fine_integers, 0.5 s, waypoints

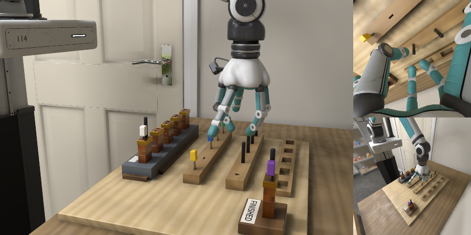R 623 118 121, -1 0 -100, 99 12 -1, 30, tips 0 -23 147, 113 -37 130, 14 19 146, -13 18 147, -113 -37 129. Base. Camera 853 -639 343, -44 86 -25, 89 46 -1
62308,11800,12075,-20796,-23514,97,2976,0,-2283,14663,11250,-3660,12950,1360,1868,14631,-1333,1838,14659,-11294,-3692,12903,0,0,0

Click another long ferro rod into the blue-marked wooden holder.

62791,12041,10087,-20626,-23699,-13,2952,0,-2188,14664,11211,-3661,12986,1335,1814,14633,-1333,1853,14656,-11283,-3699,12912,1,-3,0
